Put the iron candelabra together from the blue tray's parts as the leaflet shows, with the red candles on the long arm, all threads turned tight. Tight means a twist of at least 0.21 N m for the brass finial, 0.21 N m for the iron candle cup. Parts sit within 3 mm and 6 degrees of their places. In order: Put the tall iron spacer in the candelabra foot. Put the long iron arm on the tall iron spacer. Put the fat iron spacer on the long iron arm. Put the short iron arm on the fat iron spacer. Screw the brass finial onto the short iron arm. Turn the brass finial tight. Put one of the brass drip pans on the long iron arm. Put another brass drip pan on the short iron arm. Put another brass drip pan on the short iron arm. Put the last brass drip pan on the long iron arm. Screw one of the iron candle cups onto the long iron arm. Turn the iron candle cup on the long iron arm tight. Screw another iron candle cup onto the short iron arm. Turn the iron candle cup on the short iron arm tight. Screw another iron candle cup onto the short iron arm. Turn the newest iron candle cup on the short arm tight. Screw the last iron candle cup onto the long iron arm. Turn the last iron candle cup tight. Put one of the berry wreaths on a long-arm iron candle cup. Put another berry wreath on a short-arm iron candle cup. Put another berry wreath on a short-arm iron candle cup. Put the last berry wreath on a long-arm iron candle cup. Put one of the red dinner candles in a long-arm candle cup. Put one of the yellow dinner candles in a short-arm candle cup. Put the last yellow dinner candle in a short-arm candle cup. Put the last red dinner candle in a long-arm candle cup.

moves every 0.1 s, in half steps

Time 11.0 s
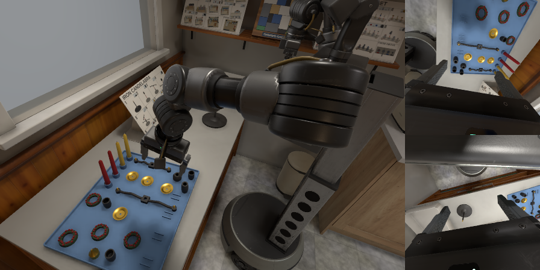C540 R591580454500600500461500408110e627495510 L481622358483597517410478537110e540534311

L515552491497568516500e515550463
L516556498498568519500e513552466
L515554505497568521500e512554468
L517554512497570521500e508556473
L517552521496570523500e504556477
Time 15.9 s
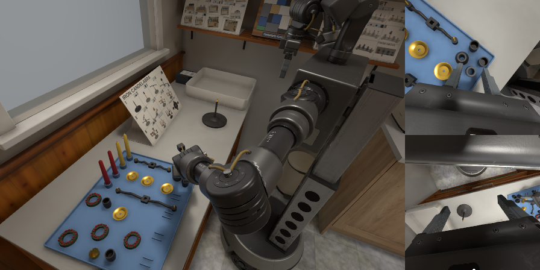C540 R591580454500600500461500408110e627495510 L497674394492585553599499515044e523582308

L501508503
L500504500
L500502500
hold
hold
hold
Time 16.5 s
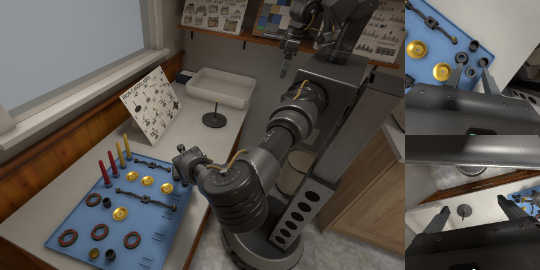C540 R591580454500600500461500408110e627495510 L497675394492585553599499515044e523583309

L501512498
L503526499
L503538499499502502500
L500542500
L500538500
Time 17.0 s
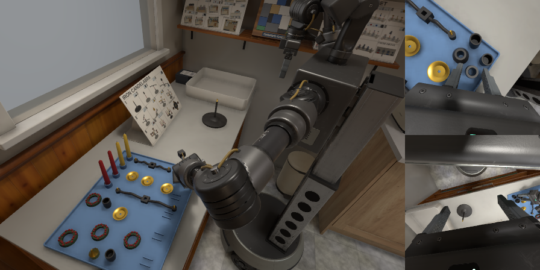C540 R591580454500600500461500408110e627495510 L497683394492585552599500514044e520584311

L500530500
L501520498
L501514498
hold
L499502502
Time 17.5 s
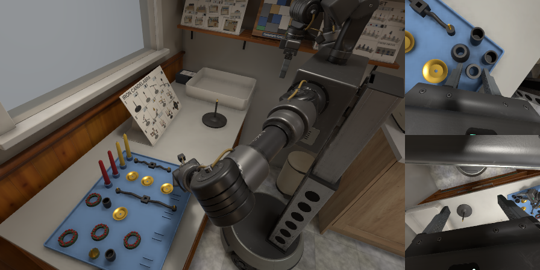C540 R591580454500600500461500408110e627495510 L497688394492585552599500514044e517586313

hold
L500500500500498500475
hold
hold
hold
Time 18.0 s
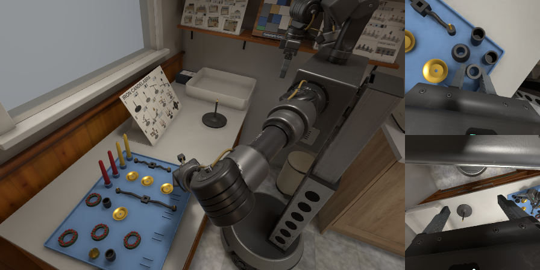C540 R591580454500600500461500408110e627495510 L497688394492585552599500515030e517586313

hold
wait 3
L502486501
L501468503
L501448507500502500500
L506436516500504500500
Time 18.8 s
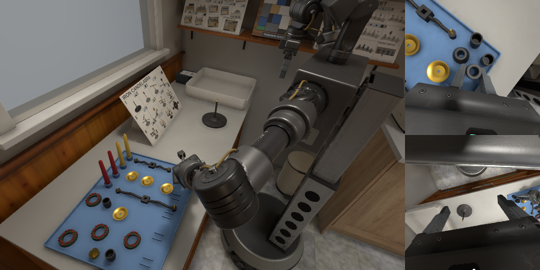C540 R591580454500600500461500408110e627495510 L497682394492585552599500515030e520584311

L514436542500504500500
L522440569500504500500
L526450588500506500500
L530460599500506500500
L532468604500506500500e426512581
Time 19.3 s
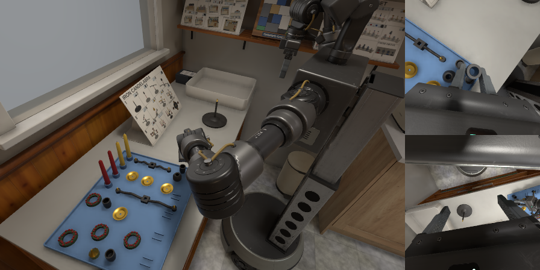C540 R591580454500600500461500408110e627495510 L503668412494585553599500510030e512585318

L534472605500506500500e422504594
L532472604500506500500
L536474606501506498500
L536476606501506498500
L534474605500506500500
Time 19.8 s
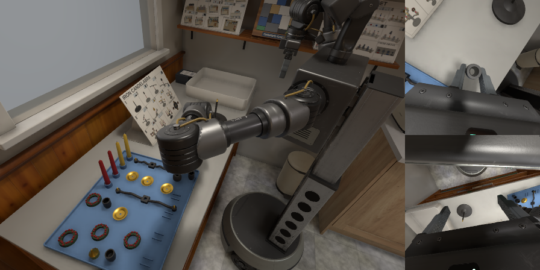C540 R591580454500600500461500408110e627495510 L512661440498585553600500505030e493586346

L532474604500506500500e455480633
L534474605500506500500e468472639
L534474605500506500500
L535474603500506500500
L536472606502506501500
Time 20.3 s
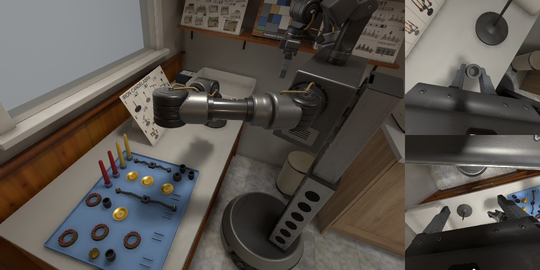C540 R591580454500600500461500408110e627496510 L521655468501585552600499500030e486581382

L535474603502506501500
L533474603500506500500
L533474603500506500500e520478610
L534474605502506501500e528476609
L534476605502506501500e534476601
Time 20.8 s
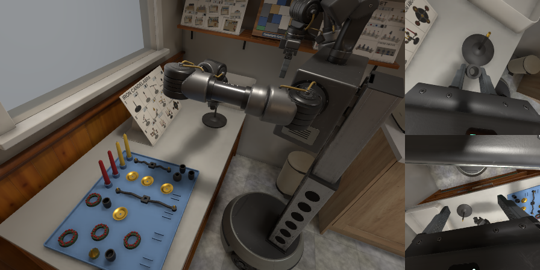C540 R591580454500600500461500408110e627495510 L529648495503585552600500494030e490575412

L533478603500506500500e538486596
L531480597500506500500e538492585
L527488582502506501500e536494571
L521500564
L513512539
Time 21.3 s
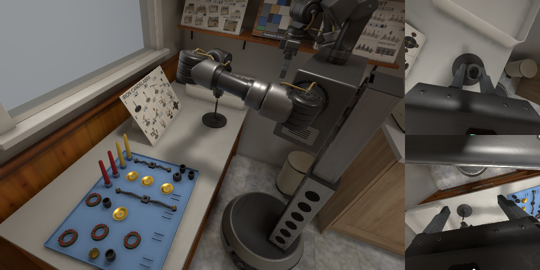C540 R591580454500600500461500408110e627496510 L537645519506585552599500489030e499573433

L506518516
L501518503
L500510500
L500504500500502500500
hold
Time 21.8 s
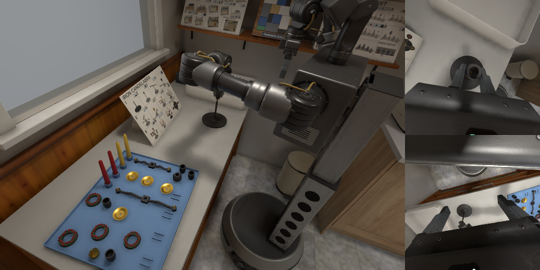C540 R591580454500600500461500408110e627495510 L538649521506585552599500489030e501576435

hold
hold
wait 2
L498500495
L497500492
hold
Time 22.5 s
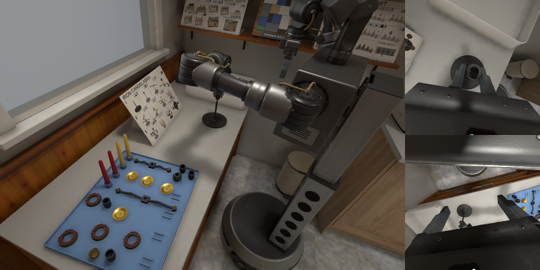C540 R591580454500600500461500408110e627495510 L537649520506585552599500488030e500576434

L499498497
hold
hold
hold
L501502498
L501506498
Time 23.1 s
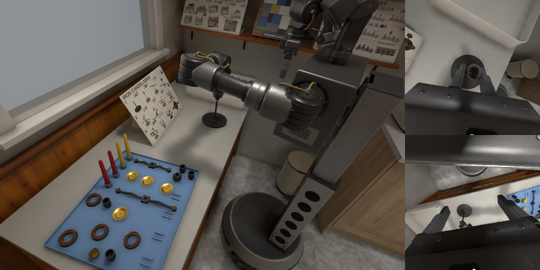C540 R591580454500600500461500408110e627495510 L537649520506585552599500488030e500576434

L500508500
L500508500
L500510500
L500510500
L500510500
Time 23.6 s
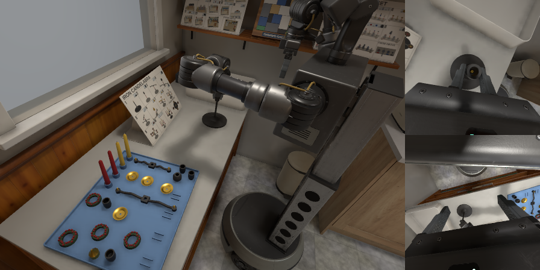C540 R591580454500600500461500408110e627495510 L537652520506585552599500488030e500578434

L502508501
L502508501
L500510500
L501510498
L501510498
